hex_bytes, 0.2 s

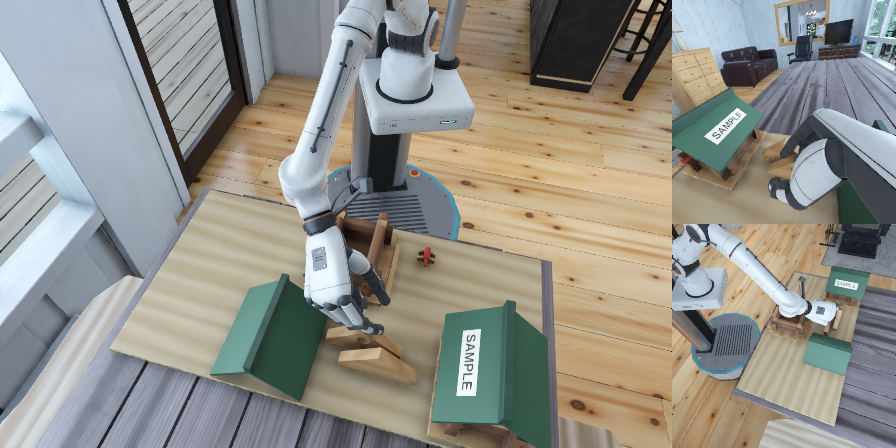R 84 758 404, 63 76 -17, -27 0 -96, 23, tips 21 35 176, 22 98 178, 9 62 105, -14 58 94, -30 56 85. Base. Camera 872, 0 77 64, 100 0 0

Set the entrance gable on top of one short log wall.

86F843730800800800D3C800800800800800800800800800800800800800800800800800800
